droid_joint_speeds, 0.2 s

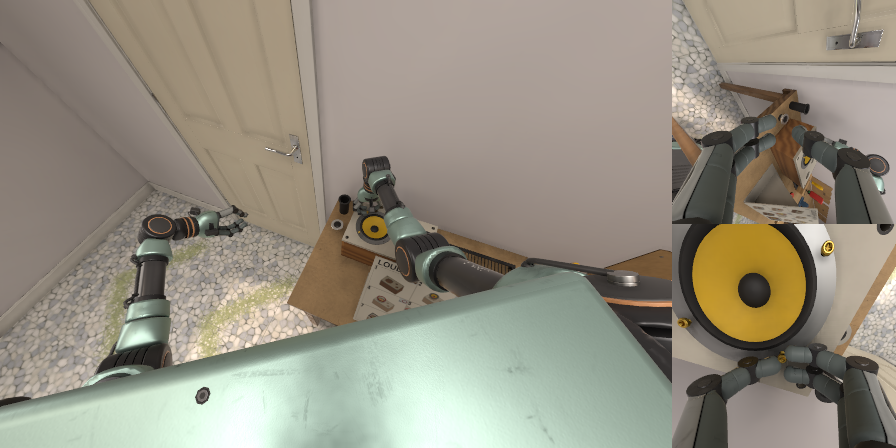R joints 31 0 57 0 -87 -79, 577 -238 935, 0 0 -100, 19 98 0, 2, tips 0 -12 130, 12 9 131, -12 7 130. L joints 12 19 81 66 -70 111, 576 209 1031, 41 -68 -61, 32 -52 79, 17, tips 0 17 145, 12 -16 147, -12 -17 147. Torso joints 924. Base. Camera 121 -14 1670, 50 -11 -86, -21 -98 0

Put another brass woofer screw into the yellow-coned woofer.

[0.02, 0.00, -0.07, 0.00, 0.05, 0.00, 0.99, 0.000, 0.000, 0.000, 0.000, 0.000, 0.000, 0.000, 0.000, 0.000, 0.00, 0.00, 0.00, 0.00, 0.00, 0.00, 0.87, 0.000, 0.000, 0.000, 0.000, 0.000, 0.000, 0.000, 0.000, 0.000, 0.000, 0.000, 0.000, 0.00]
